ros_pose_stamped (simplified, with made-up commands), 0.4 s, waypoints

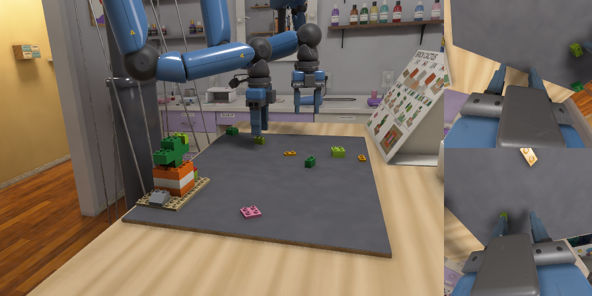R 327 59 70, 0 0 -100, 13 -99 0, 49. L 412 217 102, 0 0 -100, -88 -48 0, 49. Base. Camera 793 -828 321, -54 79 -29, 83 55 -5
right_pose: {position: {x: 0.3271, y: 0.0587, z: 0.0697}, orientation: {x: 0.998, y: 0.065, z: 0.001, w: 0.001}}
right_gripper: {position: 0.0494}
left_pose: {position: {x: 0.4122, y: 0.2171, z: 0.1021}, orientation: {x: 0.861, y: -0.509, z: -0.002, w: 0.001}}
left_gripper: {position: 0.0494}
base: {forward: 0.0000, left: 0.0000, turn_left: 0.000}

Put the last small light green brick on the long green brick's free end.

right_pose: {position: {x: 0.3279, y: 0.0563, z: 0.0698}, orientation: {x: 0.998, y: 0.062, z: 0.002, w: 0.002}}
left_pose: {position: {x: 0.4124, y: 0.2156, z: 0.1023}, orientation: {x: 0.858, y: -0.513, z: -0.001, w: 0.000}}
base: {forward: 0.0011, left: 0.0285, turn_left: -0.027}
